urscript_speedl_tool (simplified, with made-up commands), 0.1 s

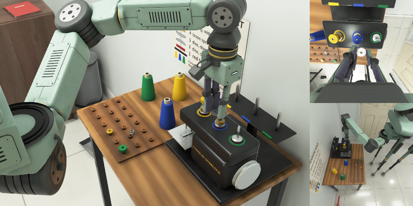R 137 490 638, -1 100 0, 53 0 -85, 25. Base. Camera 715, -2 59 80, 100 3 0

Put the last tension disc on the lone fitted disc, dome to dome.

speedl(in_tool([0.072, 0.141, 0.006, 0.01, 0.00, 0.07]), a=5)
rq_move(213)
set_base([0.000, 0.000, 0.00])
